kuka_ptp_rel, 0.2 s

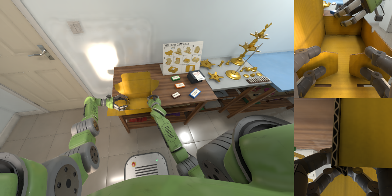R joints -18 -28 34 97 -6 -59 -53, 557 -121 850, 84 -3 -55, 0 100 -6, 4, tips 18 -9 144, 18 10 142, -18 5 146, -18 -6 146. L joints 17 25 24 21 117 -128 21, 549 101 837, -2 -97 -22, -100 2 -1, 67, tips 19 41 147, 18 -42 146, -18 -36 146, -18 37 146. Torso joints 679. Base. Head -8 55. Camera 101 -11 1515, 57 -8 -82, -14 -99 0

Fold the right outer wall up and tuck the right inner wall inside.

R: PTP_REL {A1 -2.12, A2 1.00, A3 -0.09, A4 -0.92, A5 -3.99, A6 -2.27, A7 1.46}
R: GRIP(0.0)
L: PTP_REL {A1 0.01, A2 0.09, A3 -0.09, A4 -0.05, A5 0.00, A6 0.00, A7 -0.04}
L: GRIP(52.4)
